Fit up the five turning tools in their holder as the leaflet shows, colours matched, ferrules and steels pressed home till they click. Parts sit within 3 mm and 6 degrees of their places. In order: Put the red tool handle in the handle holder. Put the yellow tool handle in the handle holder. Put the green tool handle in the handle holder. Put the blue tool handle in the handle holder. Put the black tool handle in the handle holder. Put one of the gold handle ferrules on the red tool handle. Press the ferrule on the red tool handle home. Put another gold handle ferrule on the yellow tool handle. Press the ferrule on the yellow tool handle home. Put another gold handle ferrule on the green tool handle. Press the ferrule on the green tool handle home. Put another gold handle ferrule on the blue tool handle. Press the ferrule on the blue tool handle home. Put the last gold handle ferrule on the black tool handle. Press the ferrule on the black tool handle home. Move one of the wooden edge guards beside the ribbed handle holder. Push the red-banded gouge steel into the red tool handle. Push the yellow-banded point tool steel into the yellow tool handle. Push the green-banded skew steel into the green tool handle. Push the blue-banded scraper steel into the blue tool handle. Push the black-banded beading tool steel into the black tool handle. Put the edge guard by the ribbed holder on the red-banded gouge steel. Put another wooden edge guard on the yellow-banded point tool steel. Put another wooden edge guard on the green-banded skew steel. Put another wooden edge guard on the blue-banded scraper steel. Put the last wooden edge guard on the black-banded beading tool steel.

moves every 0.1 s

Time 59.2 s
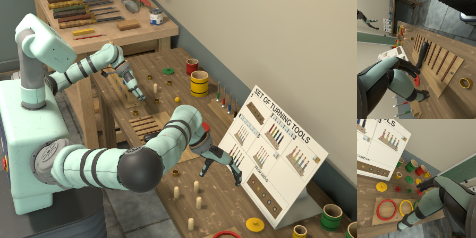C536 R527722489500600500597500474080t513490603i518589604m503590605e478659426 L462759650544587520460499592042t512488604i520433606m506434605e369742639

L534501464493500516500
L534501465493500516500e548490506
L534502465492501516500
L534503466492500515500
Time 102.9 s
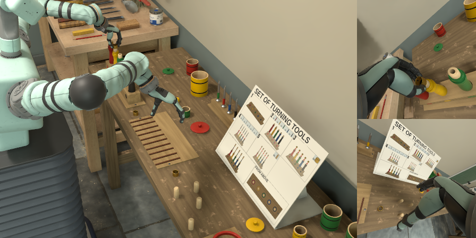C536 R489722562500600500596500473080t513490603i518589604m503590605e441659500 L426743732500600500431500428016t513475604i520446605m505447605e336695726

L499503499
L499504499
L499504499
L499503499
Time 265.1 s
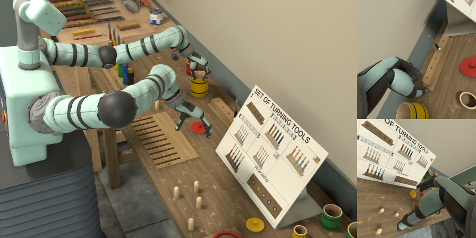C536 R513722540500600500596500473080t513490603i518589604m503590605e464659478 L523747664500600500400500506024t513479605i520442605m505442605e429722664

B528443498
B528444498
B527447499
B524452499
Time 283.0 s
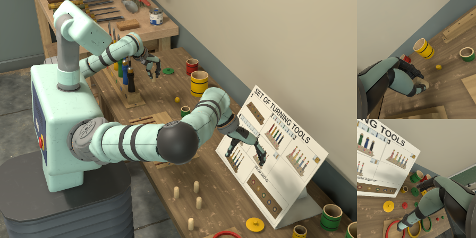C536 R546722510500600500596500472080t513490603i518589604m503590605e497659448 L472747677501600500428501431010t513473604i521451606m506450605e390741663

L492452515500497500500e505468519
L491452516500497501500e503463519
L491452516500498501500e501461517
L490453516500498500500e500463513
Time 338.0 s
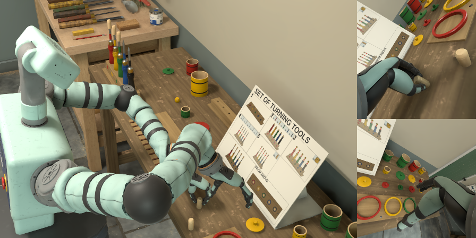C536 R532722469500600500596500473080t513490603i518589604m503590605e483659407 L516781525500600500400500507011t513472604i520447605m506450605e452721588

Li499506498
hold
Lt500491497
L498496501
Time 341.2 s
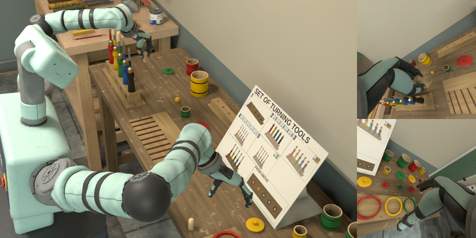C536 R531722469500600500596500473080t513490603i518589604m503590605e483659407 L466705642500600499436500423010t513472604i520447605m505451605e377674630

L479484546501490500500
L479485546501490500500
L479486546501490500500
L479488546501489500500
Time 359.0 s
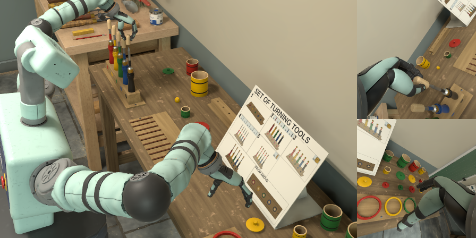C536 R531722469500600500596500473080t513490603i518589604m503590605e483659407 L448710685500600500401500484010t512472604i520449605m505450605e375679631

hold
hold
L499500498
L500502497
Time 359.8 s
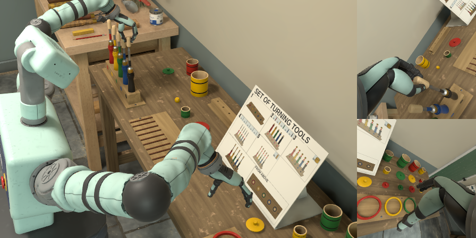C536 R531722469500600500596500473080t513490603i518589604m503590605e483659407 L448713684500600500401500483010t512472604i520449605m505450605e374679631

L500502498
L499502499
L499502499
L499502498
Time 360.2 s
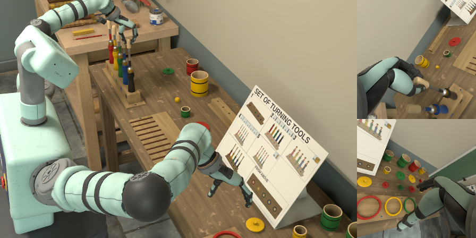C536 R531722469500600500596500473080t513490603i518589604m503590605e483659407 L448715684500600500401500483010t511473604i520450605m505450605e374679631

L499503498
L500503498
L500501499
L499499499
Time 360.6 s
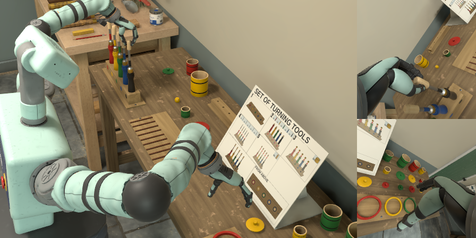C536 R531722469500600500596500473080t513490603i518589604m503590605e483659407 L448716684500600500401500483010t511473604i520450605m505450605e374679631

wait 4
L500498498
L500498497t502490497m501504499
L500498497
hold
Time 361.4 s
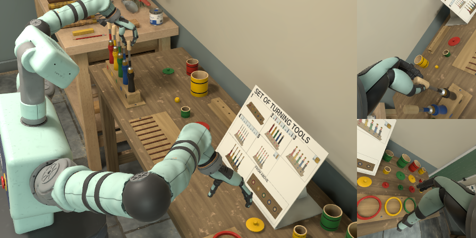C536 R531722469500600500596500473080t513490603i518589604m503590605e483659407 L448716683500600500401500483010t512473604i520450605m506450605e374679631

hold
L498502500
L498507501500501500500
L499509500
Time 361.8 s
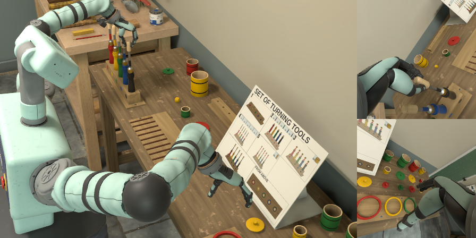C536 R531722469500600500596500473080t513490603i518589604m503590605e483659407 L448718684500600500401500484010t512473604i520450605m506450606e374680631

L499509499
L499507498
L499503498t502492498i498505498m500503499
L499501499t501497499i499502499m500501499
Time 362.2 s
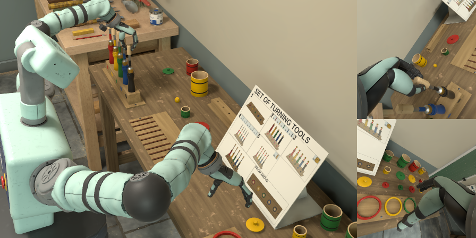C536 R531722469500600500596500473080t513490603i518589604m503590605e483659407 L448722684500600500401500484011t512473604i520449605m506450606e373680631

Lt500501500i500499500m500499500
Lt499501500
Lt500502500i500498500m500498500
Lt500502500i500498500m500497500
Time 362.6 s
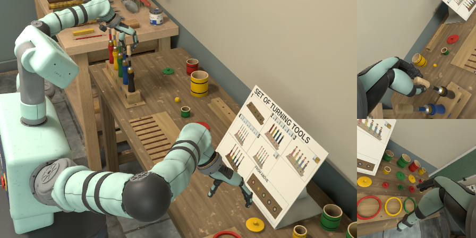C536 R531722469500600500596500473080t513490603i518589604m503590605e483659407 L448722684500600500401500484014t512475605i520448605m506448606e373681631

Lt500505500i500494500m500493500
Lt500508500i500491500m500490500
Lm500492500
Lt501504500
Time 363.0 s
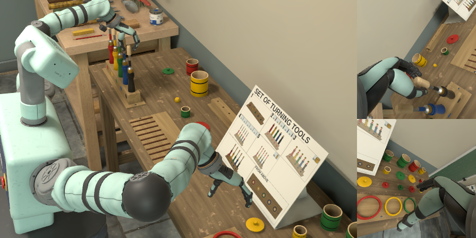C536 R531722469500600500596500473080t513490603i518589604m503590605e483659407 L448722684500600500401500484029t512482605i520440605m506439606e373681631

hold
hold
L499496498
L499487498
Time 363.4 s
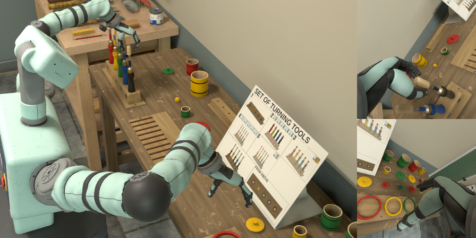C536 R531722469500600500596500473080t513490603i518589604m503590605e483659407 L448722684500600500401500484032t513483605i520438605m506438606e373681631

L499477498t500502500i500499500m499499500
L496470494500499500500t500507500i500493500m499493500
L490466487500497500500t500513500i500488500m500488500
L482466477500496500500t500512500i500488500m500488500
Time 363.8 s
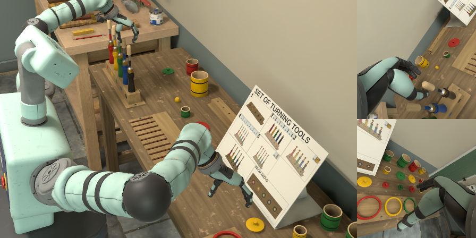C536 R532722469500600500596500473080t513490603i518589604m503590605e483659407 L446710682500600500402500482043t512488605i520433606m505432606e371677629

L476469469500496500500
L472472464500496500500
L472475462499496500500
L472479462499496500500e466488476
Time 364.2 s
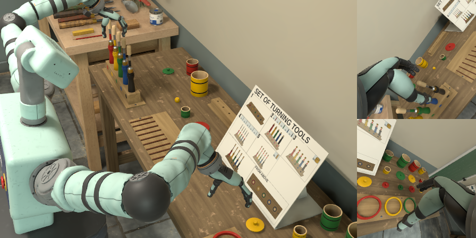C536 R531722469500600500596500473080t513490603i518589604m503590605e483659407 L435698667500600501403500476059t512496605i520425605m505425606e354669620

L474483464499497500500
L479489470498498500500
L485493478498498500500
L492496489
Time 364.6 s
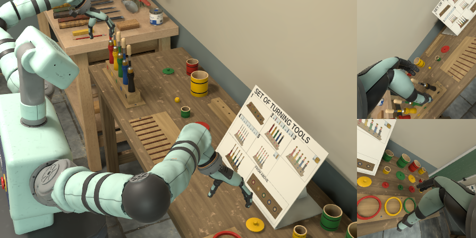C536 R531722469500600500596500473080t513490603i518589604m503590605e483659407 L425694654500600501404500471059t512497605i520425605m505425606e343665611

L497498496
hold
L500499500500500500500
hold
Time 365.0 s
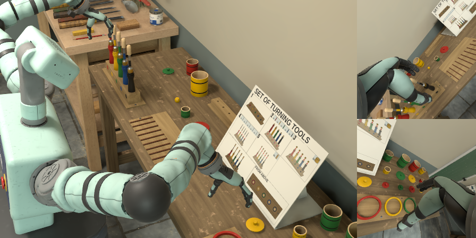C536 R531722469500600500596500473080t513490603i518589604m503590605e483659407 L425694654500600500404500471059t512497605i520425605m505425606e342665610

hold
hold
hold
hold
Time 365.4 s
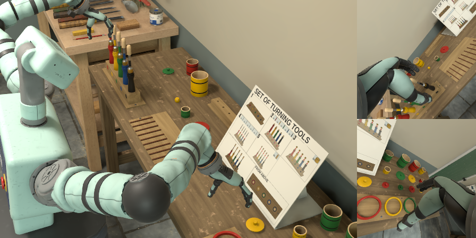C536 R531722469500600500596500473080t513490603i518589604m503590605e483659407 L425693654500600500404500471059t512497605i520425605m505425606e342665610

hold
hold
hold
hold
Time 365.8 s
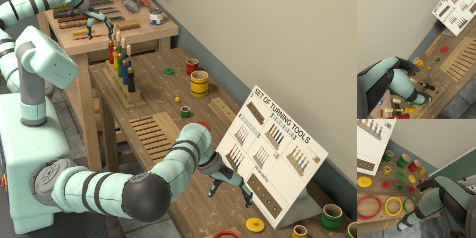C536 R531722469500600500596500473080t513490603i518589604m503590605e483659407 L425693654500600500404500471059t512497605i520425605m505425606e342665610

done
